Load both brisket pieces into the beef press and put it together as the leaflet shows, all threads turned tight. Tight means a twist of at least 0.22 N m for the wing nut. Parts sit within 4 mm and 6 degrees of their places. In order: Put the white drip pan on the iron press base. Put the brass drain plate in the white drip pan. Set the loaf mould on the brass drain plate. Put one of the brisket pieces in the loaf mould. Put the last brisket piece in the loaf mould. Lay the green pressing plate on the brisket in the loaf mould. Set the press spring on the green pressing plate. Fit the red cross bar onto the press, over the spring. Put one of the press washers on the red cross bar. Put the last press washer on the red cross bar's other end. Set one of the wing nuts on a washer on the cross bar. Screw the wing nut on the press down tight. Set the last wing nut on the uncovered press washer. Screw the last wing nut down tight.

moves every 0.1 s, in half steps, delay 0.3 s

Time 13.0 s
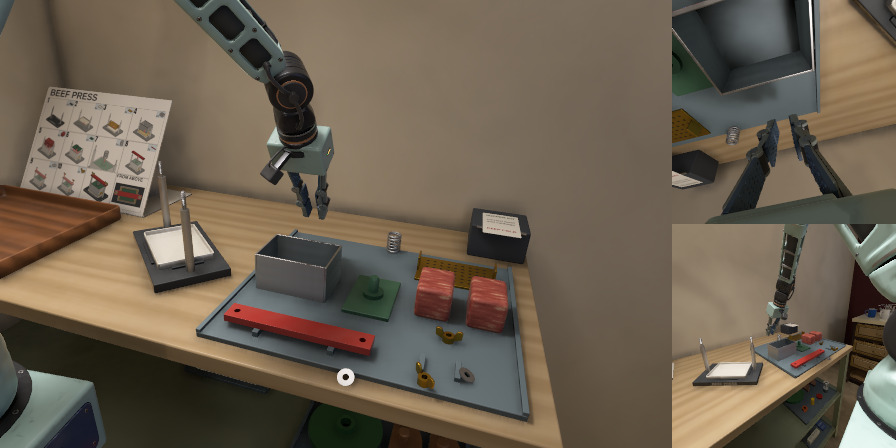C523 R499579447514587547404500529020e438468366

R620518478e568548518
R609524476
R595532472
R563536480
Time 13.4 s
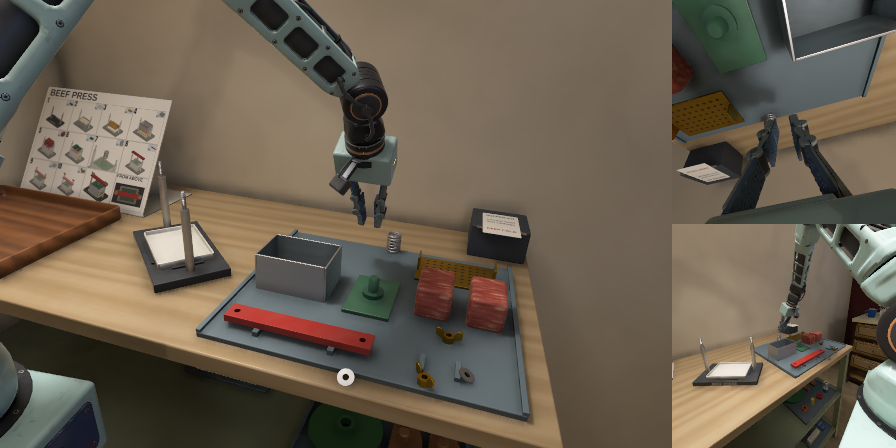C523 R526582444514587547404499530020e453478371

R534534488
R513520495
hold
hold
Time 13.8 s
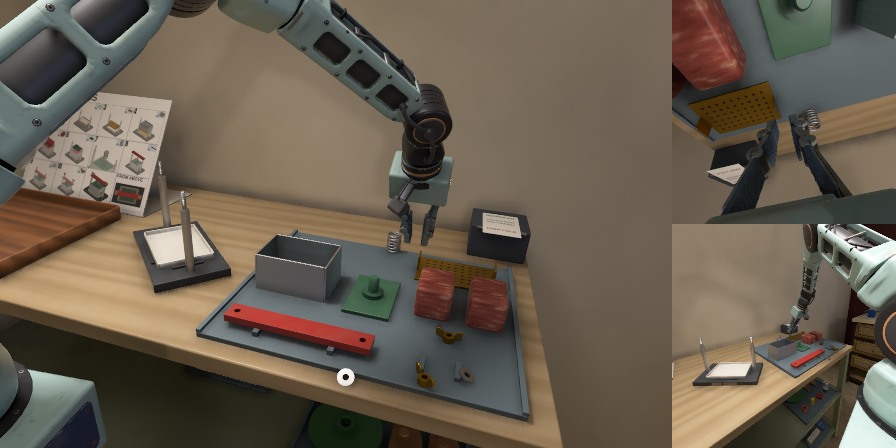C523 R544590439514587548404499530020e465487371

hold
hold
R498518500
R498536502
